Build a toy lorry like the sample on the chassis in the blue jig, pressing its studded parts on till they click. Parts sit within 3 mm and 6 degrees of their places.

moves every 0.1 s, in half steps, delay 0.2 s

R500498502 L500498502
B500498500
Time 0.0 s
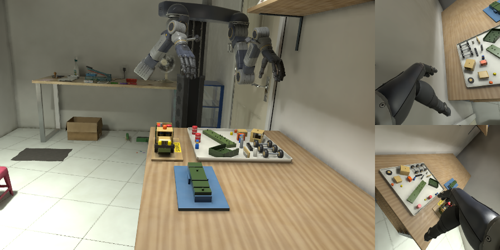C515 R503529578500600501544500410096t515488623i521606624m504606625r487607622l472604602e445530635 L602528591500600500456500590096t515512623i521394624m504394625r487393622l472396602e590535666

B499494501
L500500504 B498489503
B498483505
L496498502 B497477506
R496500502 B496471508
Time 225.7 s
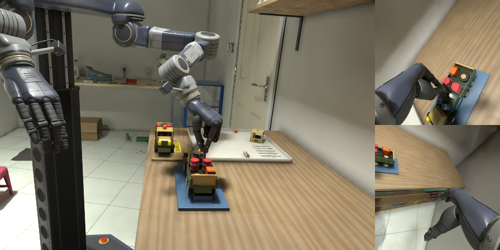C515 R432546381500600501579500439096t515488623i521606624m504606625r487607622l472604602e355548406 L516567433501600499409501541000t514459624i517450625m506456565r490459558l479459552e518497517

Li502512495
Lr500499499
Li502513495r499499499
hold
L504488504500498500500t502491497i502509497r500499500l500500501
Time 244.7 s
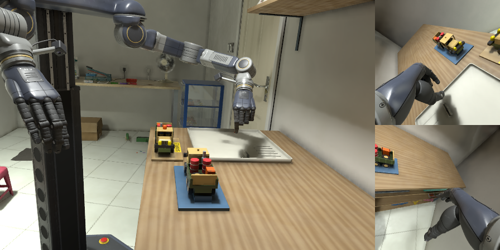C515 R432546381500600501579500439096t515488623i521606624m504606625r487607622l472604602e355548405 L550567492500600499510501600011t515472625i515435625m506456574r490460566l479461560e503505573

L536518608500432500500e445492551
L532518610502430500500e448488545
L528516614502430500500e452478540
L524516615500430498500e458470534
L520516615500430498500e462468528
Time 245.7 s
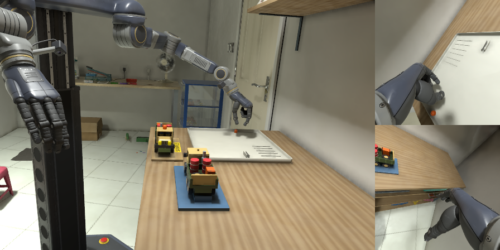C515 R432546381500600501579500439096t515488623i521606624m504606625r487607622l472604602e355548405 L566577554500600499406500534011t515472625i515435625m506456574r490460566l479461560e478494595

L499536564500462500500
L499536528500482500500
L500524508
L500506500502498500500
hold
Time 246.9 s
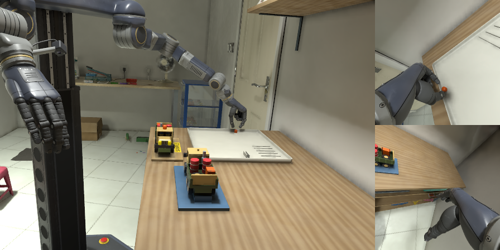C515 R432546381500600501579500439096t515488623i521606624m504606625r487607622l472604602e355548405 L567587575500600500400500490011t515472625i515435625m506456574r490460566l479461560e476497596

hold
L498508500
L496518500
L496522500
L498518500
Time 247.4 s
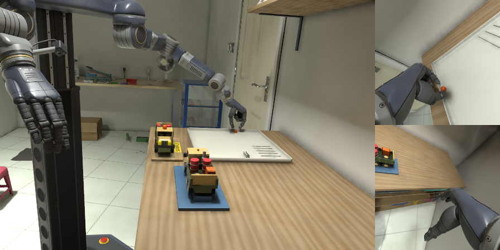C515 R432546381500600501579500439096t515488623i521606624m504606625r487607622l472604602e355548405 L566588575500600500400500490011t515472625i515435625m506456574r490460566l479461560e476498596

L498510500
hold
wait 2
Lt500493500i500504500
hold
Li500504500
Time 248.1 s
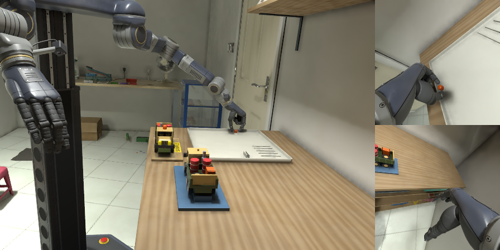C515 R432546381500600501579500439096t515488623i521606624m504606625r487607622l472604602e355548405 L566592575500600500400500490011t515472625i515435625m506456574r490460566l479461560e476501596

Lt500494499i500505500
Lt500497499i500502499
Lt501492497i501507497m500500499r500500499l500500498
Lt502487495i502512495m500500497r500500497
Lt502485495i503514495l501500497
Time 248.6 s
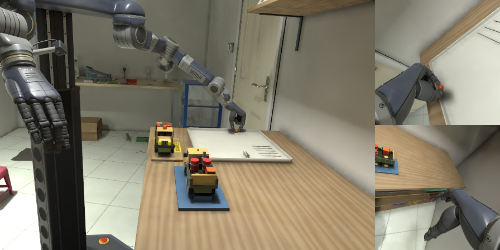C515 R432546381500600501579500439096t515488623i521606624m504606625r487607622l472604602e355548405 L566592575500600500400500490002t515465625i515439626m506456574r490460566l479461560e476501596

L498484500i502513496m500500497r500500497e498488502
L498458498m500500497r500500497l501500497e496466506
L497438480m500500497e498460506
L495432442m500500497r500500497l500500498e506464500
L495442408m500500497r500500497l500500498e520478491
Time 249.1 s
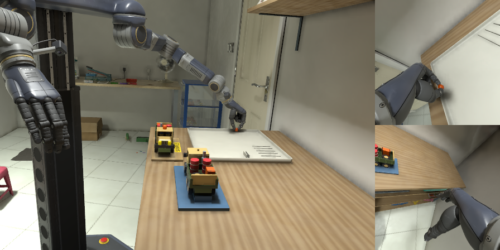C515 R432546382500600501579501439096t515488623i521606624m504606625r487607622l472604602e355548405 L567588575500600500400500490001t515464624i516440625m506456570r490460562l479461556e476497596

L496462384e533494484
L493476375m500500497r500499498l500499498e545508474
L487482375e548514470
L480482377e550512467
L474480376m500499498r500499499l500499499e554514459
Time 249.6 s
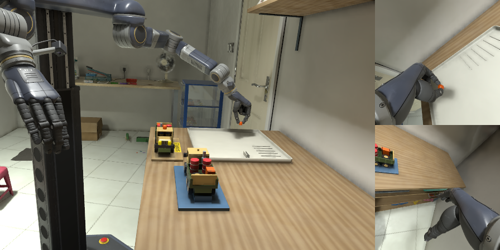C515 R432546381500600501579501439096t515488623i521606624m504606625r487607622l472604602e355548405 L566575550500600500400500490001t515464624i516440625m506456566r490460559l479460553e482493593

L468480378e557510453
L464480378498502500500e559510443
L460482380m500500499r499499499l500499499e559510435
L456482384e558512429
L450480385e556510421
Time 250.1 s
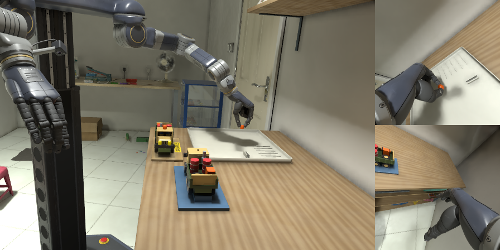C515 R432546381500600501579500439096t515488623i521606624m504606625r487607622l472604602e355548405 L559570516500600500400500491001t515464624i516440625m507455563r490459557l478459552e497497581

L444480387r500498499e553510413
L440480389e549508404
L436480392e543506400
L431480396e534510394
L425480398e526508387
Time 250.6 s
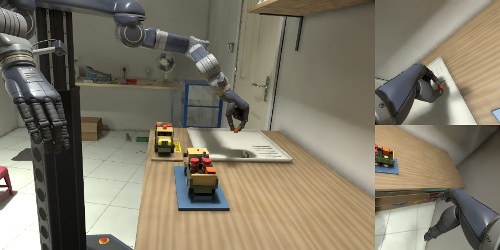C515 R432546381500600501579500439096t515488623i521606624m504606625r487607622l472604602e355548406 L546565484500600499400500491001t515464624i516440625m507455563r490457556l478458551e512499559

L421480402500502500500e518506387
L419480406e508506384
L417484412e498504384
L418492418e488510389
L435508439e484512415
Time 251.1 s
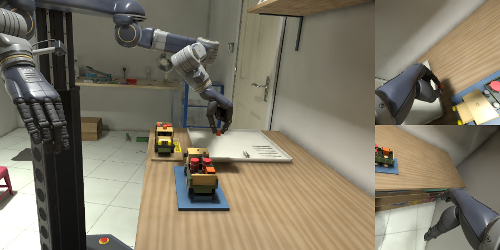C515 R432546381500600501579500439096t515488623i521606624m504606625r487607622l472604602e355548405 L526560456500600500400500492001t515464624i516440625m507455563r490457556l478458551e519501529

L464528468
L487530489
L496516500
hold
hold
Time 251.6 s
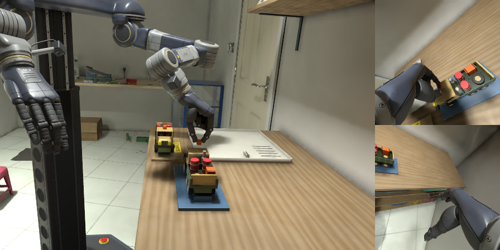C515 R432546381500600501579500439096t515488623i521606624m504606625r487607622l472604602e355548405 L512563442500600500400500492001t515464624i516440625m507455563r490457556l478458551e516504511

hold
hold
hold
L502500504
hold
hold
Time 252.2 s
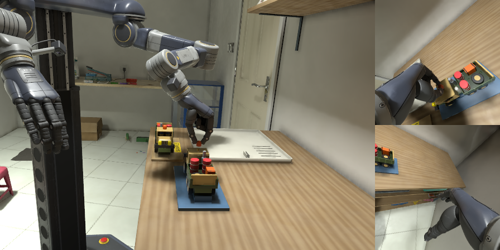C515 R432546381500600501579500439096t515488623i521606624m504606625r487607622l472604602e355548405 L512564442500600500400500492001t515464624i516440625m507455563r490457556l478458551e516505511

L498498502
hold
L498500502
L498508504502500498500
L496516504504500496500
L496518504
L498514502
L500508502
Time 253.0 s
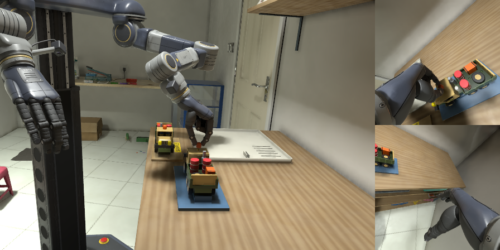C515 R432546381500600501579500439096t515488623i521606624m504606625r487607622l472604602e355548405 L512566442501600501400501492001t515464624i516440625m507455563r490457556l478458551e515506510

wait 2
Lt501493498i501507498
L498498502t499500500i500501500
Lt500502500i500499500
L500498502t500503500i500497500
L500488502t501503500i500496500
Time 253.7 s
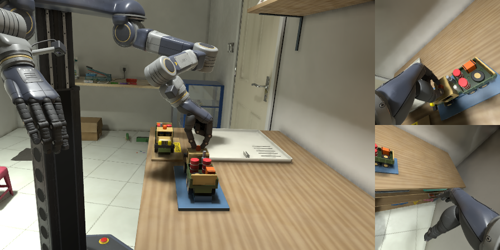C515 R432546381500600501579500439096t515488623i521606624m504606625r487607622l472604602e355548405 L511567442502600502400502492002t515465624i516440625m507455563r490457556l478458551e515507510

L500480502
L502480502498500502500t500504500i499499500m500500502r500501502l500501501
L504484500m500501507r500502506l501502505
L502490502498500502500t500503500i500499500m500501508r500502504l500502504
L500496502m500500505r500502506l501502504
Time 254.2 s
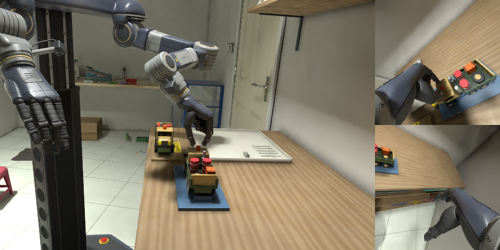C515 R432546381500600501579500439096t515488623i521606624m504606625r487607622l472604602e355548405 L512564442501600501400501492008t515469624i515435625m507455563r490457556l478458551e515506510

Lm500500502r500501505l501502503
Lm500500502r500501505l501501503
Lt500496500i500504500m499500504l500500503
Lt500495500i500505500l500499502
Li500505500
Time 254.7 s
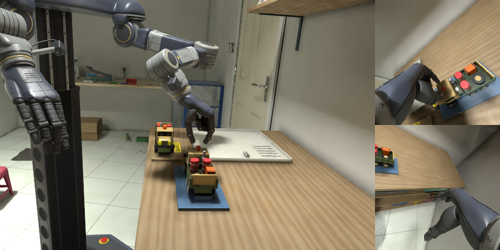C515 R432546381500600501579500439096t515488623i521606624m504606625r487607622l472604602e355548405 L512563442500600500400500492011t515471624i515434625m507456570r490460565l479462557e516505511

Lt500496500i500505500m500500501
Lt500496500i501505500
Lt500496500i501505500
Lt500496500i501506500
Lt500496500i500505500
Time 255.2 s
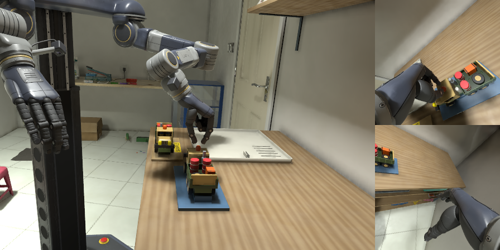C515 R432546381500600501579500439096t515488623i521606624m504606625r487607622l472604602e355548405 L512563442500600500400500492001t515465624i516441626m506456574r490460566l479461559e516505511

Lt500496500i500505499
Lt499496500
L500500502t500499499i501503499
L500506502t500494498i501508498m500500499r500500499l500500499
L500512502t501496498i501506498m500500497r500500497l501500497e500500500
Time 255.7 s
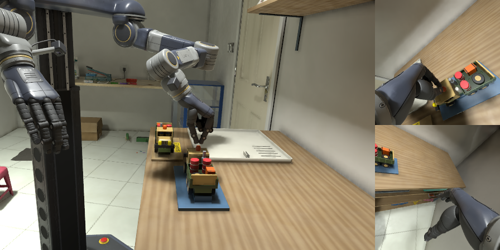C515 R432546381500600501579500439096t515488623i521606624m504606625r487607622l472604602e355548405 L512563442500600500400500492000t515460625i516448625m506456574r490460566l479461559e516505511

L498518502e498502496
L498522502m500500497r500500497
L498524504500500502500t501490498i501507498r500499498l500499499
L498528504m500500498l500499499
Lr500499499
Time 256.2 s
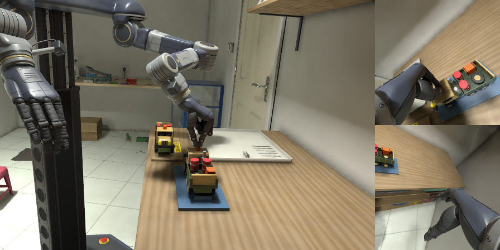C515 R432546381500600501579500439096t515488623i521606624m504606625r487607622l472604602e355548406 L512566441501600500400501492000t515462624i517451625m506456571r490460563l479461557e516506511

hold
L498518504m500500499
L498508506
L500496504
L498488504
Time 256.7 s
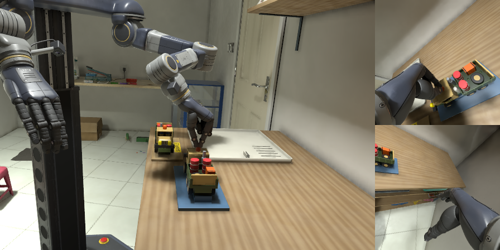C515 R431546381500600501579500439096t515488623i521606624m504606625r487607622l472604602e355548406 L512566441500600499400500492000t514460625i517450625m506456569r490459562l479460556e515506511

L498488504i501507497r500500499
L498492504t501490497i501508497l500500499
Lt501488496i502511496m500500499r500499498
Lt501488495i502512495m500500498l500500498
L500494502i502513495
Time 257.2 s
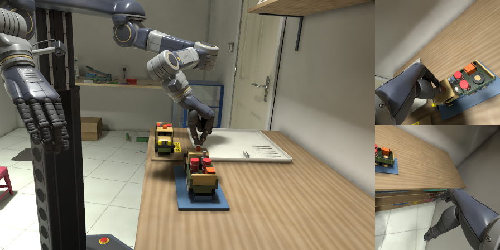C515 R432546381500600501579500439096t515488623i521606624m504606625r487607622l472604602e355548405 L512564442500600500400500492000t515459625i517449625m506456568r490459561l479460555e516506511

L498476504t502497498i501504498m500500501r500500501l501500500e504482500
L495454510500504500500t501512500i499487501m500500505r500500502l500500502
L491438528500514500500t501523500i499476500m500500506r500502506l501502503
L481432551500524500500t500523500i498476500m500500506l500501505
L474442573500536500500t500515500m500500502e516466585
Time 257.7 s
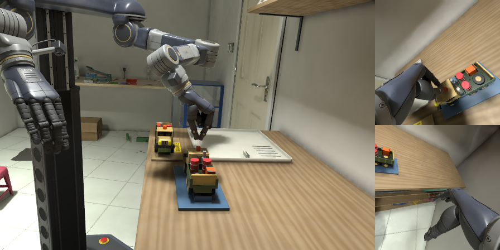C515 R432546381500600501579501439096t515488623i521606624m504606625r487607622l472604602e355548405 L512559442500600500400500493000t515461624i517447625m506456569r490458561l479460554e516502512

L470456585500542500500m500500501e511466603
L467466586500544500500i500498500e500472610
L470472581500540500500m500500501e490480610
L477478561500532500500
L484486541500522500500
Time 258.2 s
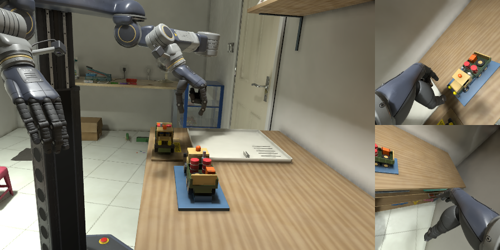C515 R432546381500600501579500439096t515488623i521606624m504606625r487607622l472604602e355548405 L505545461500600500403500526028t515483624i515424625m506456574r490460566l479461559e519494535

L491494522
L496498506
L498500500500500500500
hold
hold
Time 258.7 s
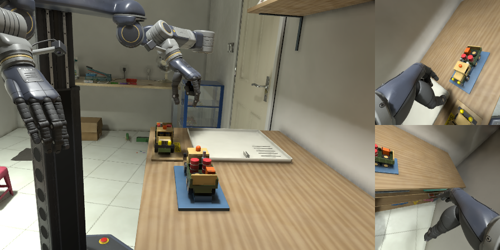C515 R432546381500600501579500439096t515488623i521606624m504606625r487607622l472604602e355548405 L501541471500600500409501542028t515483624i515423625m506456574r490460566l479461559e516492550

hold
hold
hold
hold
hold
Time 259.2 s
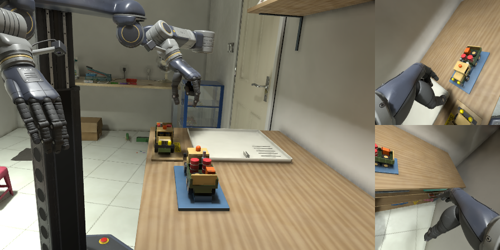C515 R432546381500600501579500439096t515488623i521606624m504606625r487607622l472604602e355548405 L501542471501600500409501542028t515483624i515423625m506456574r490460566l479461559e516492550

hold
hold
hold
hold
hold
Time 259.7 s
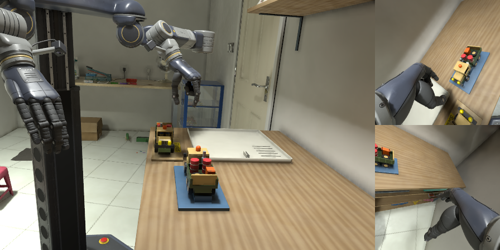C515 R432546381500600501579500439096t515488623i521606624m504606625r487607622l472604602e355548405 L501542471501600500409501542028t515483624i515423625m506456574r490460566l479461559e516492550

done
